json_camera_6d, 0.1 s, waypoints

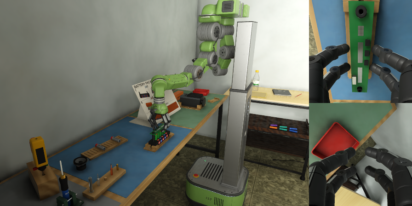R 418 -300 2174, -10 80 59, -33 -59 74, 14, tips 18 -15 147, 18 15 146, -18 15 147, -18 -15 147. L 29 139 1257, 2 95 30, -87 -13 48, 35, tips 18 25 146, 18 -26 146, -18 -26 146, -18 25 146. Base. Camera 599, -2 -95 -30
{"right": {"position": [0.418, -0.300, 2.174], "rotation": [-0.939, 0.118, -0.323, -0.328, -0.589, 0.739], "gripper": 0.014, "thumb": [0.018, -0.015, 0.147], "index": [0.018, 0.015, 0.146], "middle": [-0.018, 0.015, 0.147], "ring": [-0.018, -0.015, 0.147]}, "left": {"position": [0.029, 0.139, 1.257], "rotation": [-0.500, 0.275, -0.822, -0.866, -0.134, 0.482], "gripper": 0.035, "thumb": [0.018, 0.025, 0.146], "index": [0.018, -0.026, 0.146], "middle": [-0.018, -0.026, 0.146], "ring": [-0.018, 0.025, 0.146]}, "base": [0.000, 0.000, 0.000]}

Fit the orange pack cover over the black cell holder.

{"right": {"position": [0.418, -0.300, 2.174], "rotation": [-0.939, 0.109, -0.325, -0.325, -0.584, 0.744], "gripper": 0.014, "thumb": [0.018, -0.015, 0.146], "index": [0.018, 0.016, 0.147], "middle": [-0.018, 0.015, 0.146], "ring": [-0.018, -0.015, 0.146]}, "left": {"position": [0.019, 0.101, 1.255], "rotation": [-0.498, 0.274, -0.823, -0.867, -0.141, 0.478], "gripper": 0.058, "thumb": [0.018, 0.038, 0.146], "index": [0.018, -0.039, 0.146], "middle": [-0.018, -0.038, 0.146], "ring": [-0.018, 0.038, 0.146]}, "base": [0.000, 0.000, 0.000]}
